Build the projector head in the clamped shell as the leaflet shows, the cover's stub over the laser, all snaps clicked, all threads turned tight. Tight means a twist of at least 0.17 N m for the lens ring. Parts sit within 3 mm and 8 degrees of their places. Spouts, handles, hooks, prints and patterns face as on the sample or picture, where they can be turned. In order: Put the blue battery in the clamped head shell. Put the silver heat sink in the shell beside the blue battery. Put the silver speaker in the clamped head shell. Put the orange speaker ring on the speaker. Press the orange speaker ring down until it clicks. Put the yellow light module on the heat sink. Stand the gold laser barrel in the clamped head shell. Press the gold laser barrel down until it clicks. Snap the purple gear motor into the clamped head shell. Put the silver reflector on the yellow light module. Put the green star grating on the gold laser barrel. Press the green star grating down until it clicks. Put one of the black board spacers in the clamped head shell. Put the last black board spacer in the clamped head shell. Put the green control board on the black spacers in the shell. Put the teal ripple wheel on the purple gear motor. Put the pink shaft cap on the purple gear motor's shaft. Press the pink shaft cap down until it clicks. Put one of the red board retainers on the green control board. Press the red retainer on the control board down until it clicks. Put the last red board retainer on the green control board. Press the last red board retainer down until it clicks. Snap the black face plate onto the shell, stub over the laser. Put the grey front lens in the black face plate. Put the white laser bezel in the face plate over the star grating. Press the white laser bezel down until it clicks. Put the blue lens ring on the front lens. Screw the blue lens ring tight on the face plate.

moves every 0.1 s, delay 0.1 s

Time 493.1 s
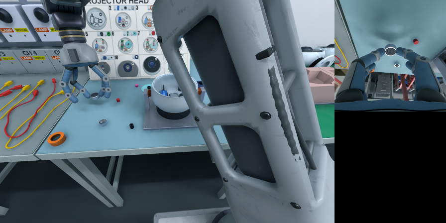C543 R443562342509594468596500527023t518482647i518521647m482546646r482454646e504486298 E496543

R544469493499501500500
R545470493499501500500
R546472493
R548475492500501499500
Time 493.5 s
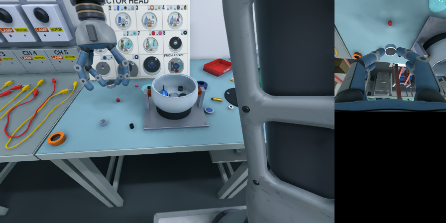C543 R462548339508594468597500525023t518482647i518521647m482546646r482454646e518477290 E496543

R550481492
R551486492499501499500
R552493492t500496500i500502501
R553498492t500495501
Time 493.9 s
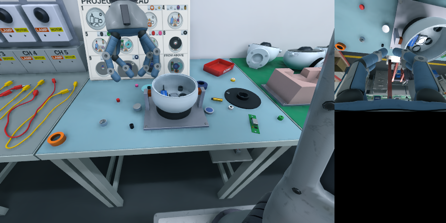C543 R487541336508594467597500524010t518487646i518513645m482546646r482454646e534469277 E496543

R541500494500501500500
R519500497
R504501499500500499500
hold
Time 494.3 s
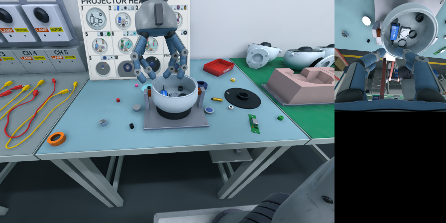C543 R498541334507594467597500523019t518483646i518517647m482546646r482454646e539468272 E496543

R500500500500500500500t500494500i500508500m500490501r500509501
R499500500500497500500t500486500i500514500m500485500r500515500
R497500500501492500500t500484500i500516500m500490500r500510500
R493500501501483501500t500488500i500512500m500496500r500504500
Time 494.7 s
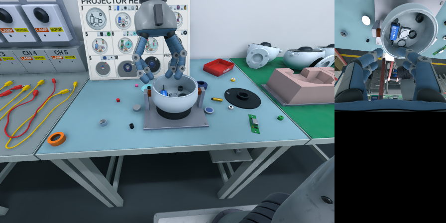C543 R498541334509594467597500526036t518474647i518526647m482536647r482464647e539468272 E496543

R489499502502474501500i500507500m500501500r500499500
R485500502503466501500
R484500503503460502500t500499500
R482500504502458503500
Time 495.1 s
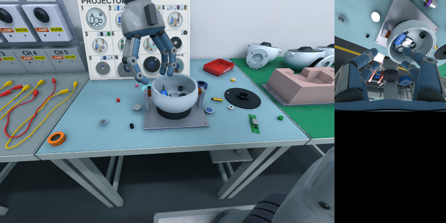C543 R492541335521595479571500570054t518465647i518535647m482535647r482465647e536468273 E496543

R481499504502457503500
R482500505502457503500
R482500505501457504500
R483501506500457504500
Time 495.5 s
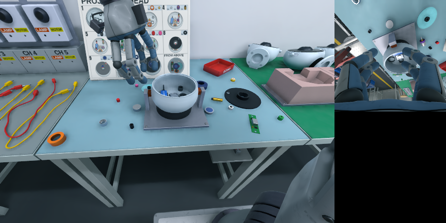C543 R485541338525597494522500597054t518465647i518535647m482536647r482465647e534468272 E496543

R484502506500457504500
R485504506500458504500
R486505506499458504500
R487506506498457504500
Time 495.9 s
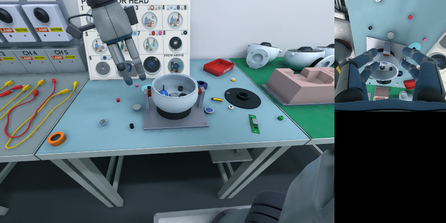C543 R477542341517598509452501588054t518465647i518535647m482536647r482464647e534468269 E496543

R489507506497457503500
R490509505497457502500
R490511505497457502500
R491513504497457502500
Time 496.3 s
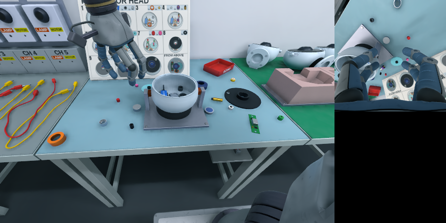C543 R473545343508599512412501548054t518465647i518535647m482536647r482464647e535468269 E496543

R493514504497457501500
R496515503496456500500
R498517502496456500500
R500518500496457500500
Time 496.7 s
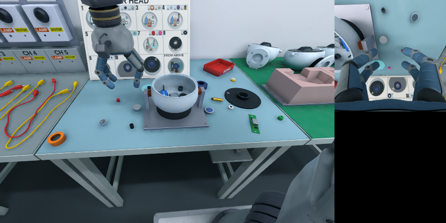C543 R470552344500600508401501485054t518465647i518535647m482536647r482464647e534468271 E496543

R502518500497457499500
R503519499497458498500
R503519498498460497500
R503515498498467498500
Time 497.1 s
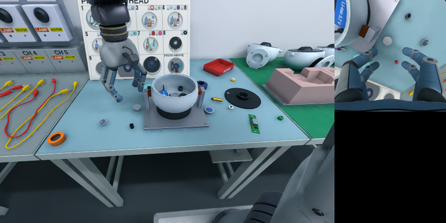C543 R471560344499600502430500429054t518465647i518535647m482536647r482464647e532469274 E496543

R503510498499476499500
R502506499499486499500
R501503499500494499500
hold
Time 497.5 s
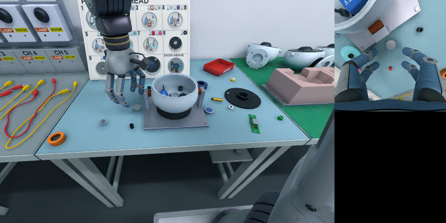C543 R472564343500600500455500411054t518465647i518535647m482536647r482464647e531469275 E496543

hold
R500500500500500500500
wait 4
R500503499t500502500i500497500m500497500r500503500
R501507498t500506500i500494500m500494500r500506500
R501512498t500509500i500491500m500491500r500509500
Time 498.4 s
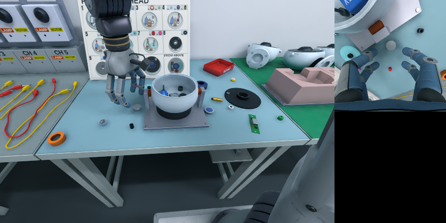C543 R472565343500600500456500410052t518466647i518534647m482535647r482465647e531469275 E496543

R501515498t500505500i500495500m500495500r500505500
R501516498t500505500i500495500m500494500r500505500
R501513499t500504499i500494499m500494499r500506499
R500508500t500513496i500481494m500481494r500519494
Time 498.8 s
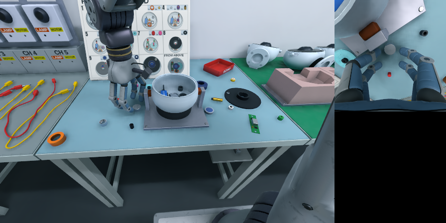C543 R472571342500600500456500410039t518473647i518528647m482528647r482472647e530470276 E496543

R500504501t500501500i500498500m500498500r500502500
Ri500503501m500503501
R500500500t500496502i500506502
hold
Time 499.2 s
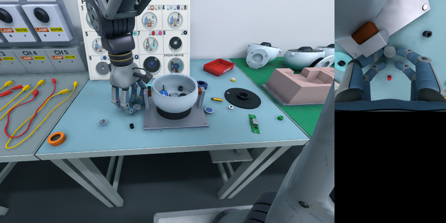C543 R473573342500600500456500410029t518477646i518522646m482521646r482479646e530470277 E496543

hold
Rt500502500i500499500m500498500r500502500
R500501500500499500500t500506500i500495500m500495500r500505500
hold
R500501500500500500500t500505500i500495500m500495500r500504500
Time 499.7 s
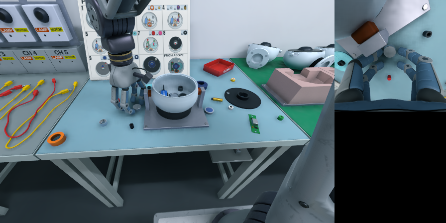C543 R472573342500600500456500410031t518477647i518524647m482523646r482478647e530470277 E496543

Rt500501500i500498500m500499500r500501500
Rt500504499i500494499m500496499r500505499
hold
Rm500496499
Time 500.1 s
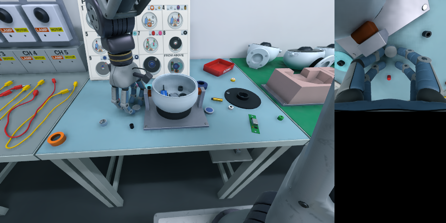C543 R472573342500600500456500410025t518481647i518523647m482518646r482483646e529470277 E496543

Rt500503499i500493498m500497499r500503499
R500500500
R500499500
R500497500t500504499
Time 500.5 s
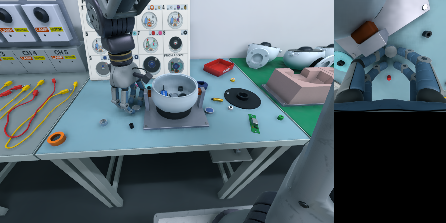C543 R472573342500600500456500410024t518482647i518522647m482514645r482486645e530470277 E496543

R500495501
R499489502
R498484503500501500500
R496486505501502502500
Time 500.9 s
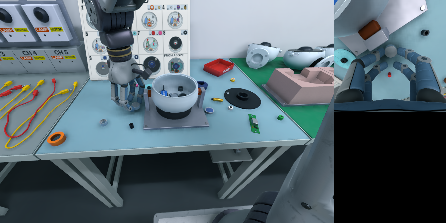C543 R472569342500600500456500410024t518482647i518522647m482514645r482486645e530470276 E496543

R494491507502504505500
R492495511506509510500
R489496515510513515500
R484496521514518519500
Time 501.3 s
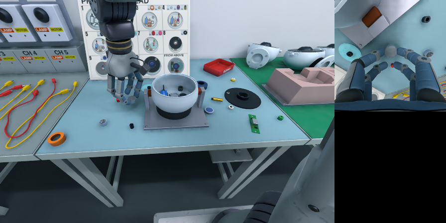C543 R468566348487599509445500417024t518482647i518522647m482514645r482486645e533469273 E496543

R480496525517521521500
R481497522517518518500
R485498517515514514500
R487499515513513511500
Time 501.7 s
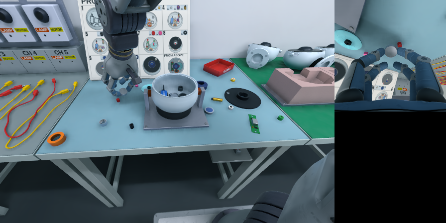C543 R460564357469589535426501433024t518482647i518522647m482514645r482486645e536468270 E496543

R487499515513513510500
R488499512511510508500i500494499
R491500508509508506500
R493500506508507505500
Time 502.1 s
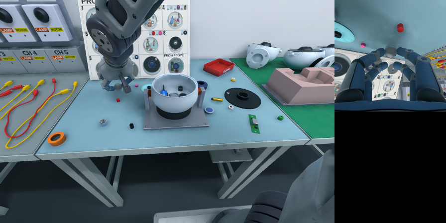C543 R455563363466577554416501446024t518482647i518522647m482514645r482486645e535468270 E496543

R493500507508507505500t500503499
R493499507508507505500i500495499m500501501r500499501
R493499507508506504500
R493499507509507504500i500496499
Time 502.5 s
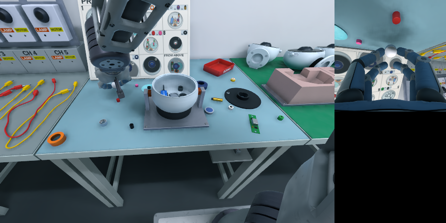C543 R452563366467568566411500454024t518482647i518522647m482515645r482486646e532468270 E496543

R492500507511510505500t500502499m500501500r500499500
R492500506512510506500m500501500r500499500
R491501507509506504500i500497499r500498500
R492504507505503502500t500503499i500496499r500499500
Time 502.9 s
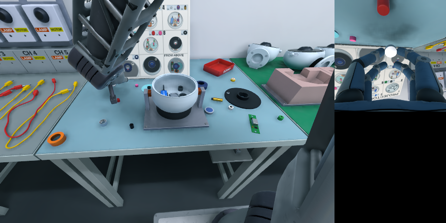C543 R448563370472554580406501466024t518481647i518522647m482516646r482484646e525470274 E496543

R495508506t500504499i500494498m500498499r500502499
R497511503
R499508501
R500504500
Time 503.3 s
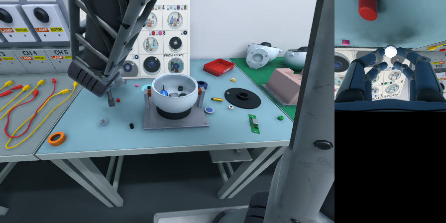C543 R447567371473552581405501467024t518481647i518521647m482515645r482486645e521472276 E496543

hold
hold
R500500500
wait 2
R500502500
R500503500
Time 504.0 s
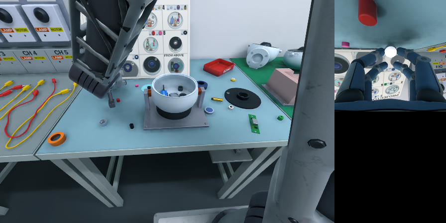C543 R447567371472552581405500468024t518481647i518521647m482514645r482486645e521472276 E496543

R500503500
R500503499
R501502498
R501501497
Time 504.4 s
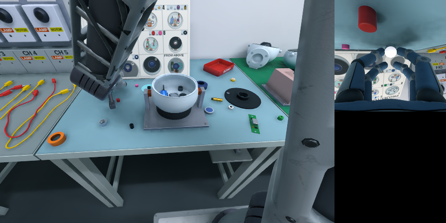C543 R447569371472552581405500468024t518481647i518521647m482514645r482486645e520472277 E496543

R501501496
R501502496
R501502497
R501501497
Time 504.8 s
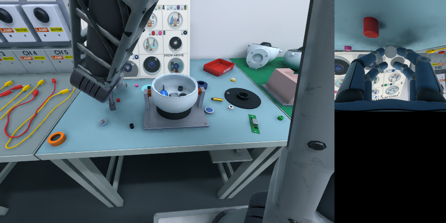C543 R447569369473552581405501468024t518482647i518521647m482514645r482486645e521472276 E496543

R501501497
R501501497
R501500497
R501500497
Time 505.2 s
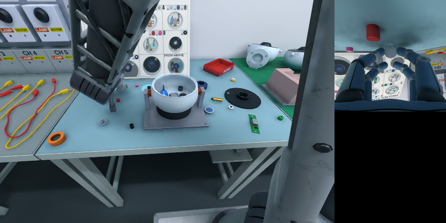C543 R448569368472552581405500467024t518481647i518521647m482514645r482486645e521472275 E496543

R501501498
hold
hold
hold
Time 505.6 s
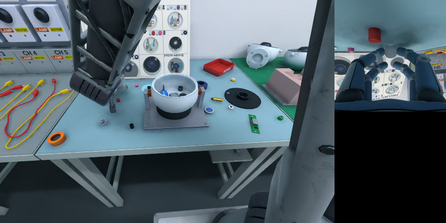C543 R448570367472552581405500468024t518481647i518521647m482514645r482486645e521471275 E496543

hold
Rt500502499i500497499
R500500500500501500500t500501500i500500501
R500500500500500500500t500499500i500501500m500501500r500499500
Rt500499500
Rt500498500i500501499m500502500r500498500
R500500501499500500500i500501500m500502500r500498500
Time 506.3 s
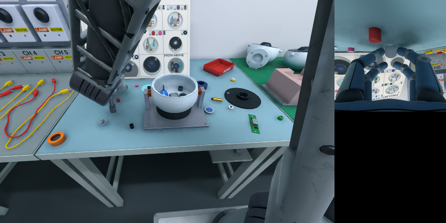C543 R448570367473552581405500468026t518480647i518523647m482515645r482486645e521471275 E496543

R500500502495500499500t500495500i500505500m500506500r500494500
R500500502491501497500t500495500m500508501r500492501
R499500503489500496500i500503500r500492501
R498499503487500495500i500500499m500505501
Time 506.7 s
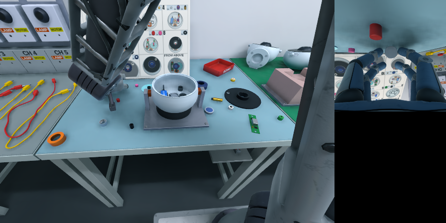C543 R448570368474558577405500468034t518476647i518526647m482520645r482481645e522471275 E496543

R499499503486500495500i500498500m500503501r500497501
R499500503486500496500
R498501504486500495500
R498501504484500494500r500499500
